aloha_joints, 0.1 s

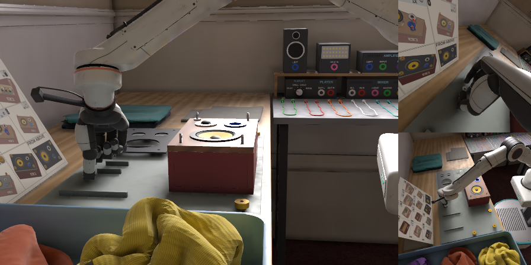R joints -17 54 70 -66 66 94, 802 81 8, 9 0 -100, 41 -91 3, 14, tips 25 42 155, 25 92 157, 9 62 105, -14 57 94, -30 56 84. Torso joints 450. Base. Camera 257 999 347, 29 -93 -23, -96 -29 -2
[-0.290, 0.935, 1.225, -1.145, 1.149, 1.636, 0.10, 0.025, 0.042, 0.155, 0.025, 0.092, 0.157, 0.009, 0.062, 0.105, -0.014, 0.057, 0.094, -0.030, 0.056, 0.084, 0.450, 0.000, 0.000, 0.000]

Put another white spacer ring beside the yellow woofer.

[-0.290, 0.935, 1.226, -1.145, 1.149, 1.636, 0.06, 0.025, 0.047, 0.155, 0.026, 0.087, 0.157, 0.009, 0.062, 0.104, -0.014, 0.057, 0.093, -0.030, 0.056, 0.085, 0.450, 0.000, 0.000, 0.000]
